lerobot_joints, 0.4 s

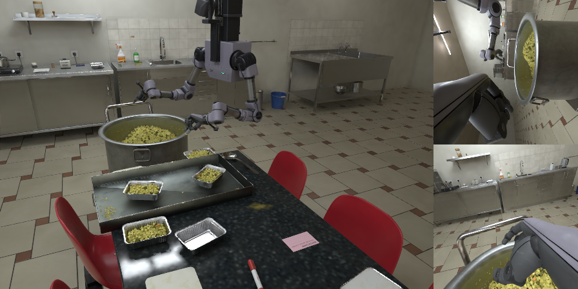R joints 3 26 101 -25 -99 141, 432 -566 960, 55 -40 -74, -65 -76 -7, 32, tips 15 14 124, 23 79 126, 5 44 75, -11 40 66, -27 38 60. L joints -12 9 126 67 -65 -108, 437 125 933, 77 -31 -57, 18 95 -27, 0, tips 21 -44 80, 20 -47 124, 5 -43 75, -11 -40 66, -27 -38 60. Torso joints 497. Base. Camera 1431 1605 1599, -59 -70 -40, -77 64 1
{"right_j1.pos": 3.0, "right_j2.pos": 25.9, "right_j3.pos": 100.8, "right_j4.pos": -25.3, "right_j5.pos": -98.9, "right_j6.pos": 141.0, "right_grip.pos": 33, "right_thumb_x.pos": 15.1, "right_thumb_y.pos": 14.3, "right_thumb_z.pos": 124.2, "right_index_x.pos": 23.3, "right_index_y.pos": 78.5, "right_index_z.pos": 125.7, "right_middle_x.pos": 5.0, "right_middle_y.pos": 43.6, "right_middle_z.pos": 74.6, "right_ring_x.pos": -11.3, "right_ring_y.pos": 40.5, "right_ring_z.pos": 66.3, "right_little_x.pos": -27.1, "right_little_y.pos": 37.8, "right_little_z.pos": 59.7, "left_j1.pos": -12.0, "left_j2.pos": 9.4, "left_j3.pos": 125.7, "left_j4.pos": 66.7, "left_j5.pos": -65.0, "left_j6.pos": -108.0, "left_grip.pos": 0, "left_thumb_x.pos": 20.9, "left_thumb_y.pos": -44.4, "left_thumb_z.pos": 80.5, "left_index_x.pos": 20.4, "left_index_y.pos": -47.1, "left_index_z.pos": 124.2, "left_middle_x.pos": 5.0, "left_middle_y.pos": -43.3, "left_middle_z.pos": 74.7, "left_ring_x.pos": -11.3, "left_ring_y.pos": -40.0, "left_ring_z.pos": 66.2, "left_little_x.pos": -27.1, "left_little_y.pos": -37.8, "left_little_z.pos": 59.6, "t1.pos": 497.0, "forward.pos": 0.0, "left.pos": 0.0, "turn_left.pos": 0.0}

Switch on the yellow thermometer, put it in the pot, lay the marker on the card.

{"right_j1.pos": 3.1, "right_j2.pos": 25.8, "right_j3.pos": 100.7, "right_j4.pos": -25.4, "right_j5.pos": -98.9, "right_j6.pos": 140.9, "right_grip.pos": 33, "right_thumb_x.pos": 14.7, "right_thumb_y.pos": 13.6, "right_thumb_z.pos": 124.3, "right_index_x.pos": 23.2, "right_index_y.pos": 79.0, "right_index_z.pos": 125.8, "right_middle_x.pos": 5.0, "right_middle_y.pos": 43.6, "right_middle_z.pos": 74.7, "right_ring_x.pos": -11.4, "right_ring_y.pos": 40.5, "right_ring_z.pos": 66.4, "right_little_x.pos": -27.3, "right_little_y.pos": 37.5, "right_little_z.pos": 59.0, "left_j1.pos": -11.9, "left_j2.pos": 9.5, "left_j3.pos": 125.7, "left_j4.pos": 66.8, "left_j5.pos": -65.0, "left_j6.pos": -108.0, "left_grip.pos": 0, "left_thumb_x.pos": 20.8, "left_thumb_y.pos": -44.5, "left_thumb_z.pos": 80.5, "left_index_x.pos": 20.4, "left_index_y.pos": -47.4, "left_index_z.pos": 124.6, "left_middle_x.pos": 5.0, "left_middle_y.pos": -43.5, "left_middle_z.pos": 75.0, "left_ring_x.pos": -11.2, "left_ring_y.pos": -40.0, "left_ring_z.pos": 66.2, "left_little_x.pos": -27.0, "left_little_y.pos": -38.0, "left_little_z.pos": 60.2, "t1.pos": 497.0, "forward.pos": 26.5, "left.pos": 15.7, "turn_left.pos": 4.3}
